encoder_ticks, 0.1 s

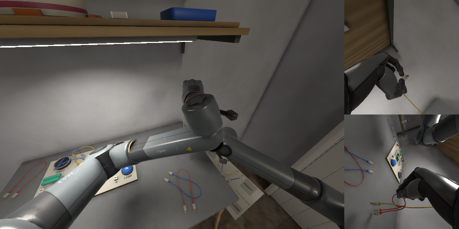R joints 24 60 -35 128 80 -42 -64, 512 -56 997, 55 30 -78, -26 95 18, 0, tips 16 42 125, 24 51 125, 6 48 125, -14 43 56. L joints 62 14 -53 114 -14 -103 64, 548 -80 1254, 67 0 -74, -74 0 -67, 1, tips 17 -32 108, 25 -55 109, 6 -45 65, -13 -42 58. Torso joints 702. Base. Head 0 36. Camera 138 0 1473, 81 0 -59, 0 -100 0
2319,2728,1650,3510,2959,1574,1325,0,16,42,125,24,51,125,6,48,125,-14,43,56,2748,2210,1445,3349,1885,880,2781,1,17,-32,108,25,-55,109,6,-45,65,-13,-42,58,702,0,0,2048,2049,2458

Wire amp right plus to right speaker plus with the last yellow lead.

2319,2728,1650,3510,2959,1574,1325,0,18,55,121,24,46,124,6,44,123,-13,42,57,2760,2202,1454,3342,1891,875,2774,0,18,-36,106,25,-50,106,6,-45,65,-13,-43,58,702,0,0,2048,2049,2458
